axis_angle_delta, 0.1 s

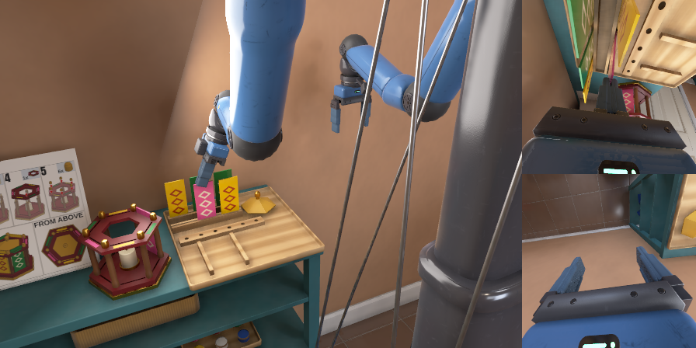R 554 -264 1018, 0 0 -100, 0 100 0, 94. L 570 207 943, 6 42 -91, -100 5 -4, 2. Base. Camera -410 458 1450, 82 -36 -44, -42 -91 -5

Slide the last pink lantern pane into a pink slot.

right position: 0.0 0.0 0.0
left position: -0.1 0.0 1.2; rotation: -0.44 -0.87 -0.21 0.1; gripper: 0.0
base: 0.0 0.0 0.0
